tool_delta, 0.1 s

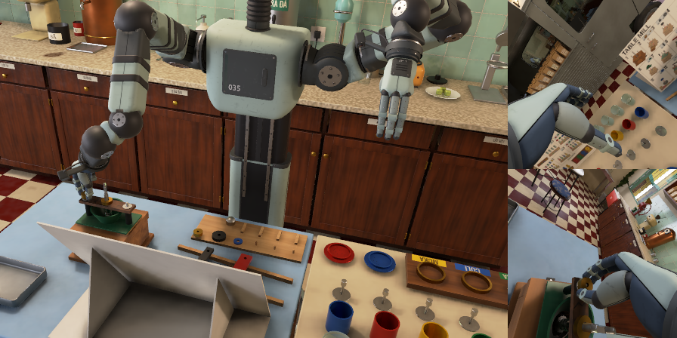R -372 616 899, 0 100 1, -65 -1 76, 17, tips 13 24 104, 21 53 106, 5 54 105, -8 34 49. L 261 331 762, 0 100 0, 25 0 97, 81, tips 13 10 103, 18 -89 104, 3 -89 105, -11 -90 102. Base. Camera 776, 3 51 86, 100 -6 0

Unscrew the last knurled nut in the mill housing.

R499499500499500445485t502527489i497484494m500488495r500501498 L500500500500500500500 B500500500
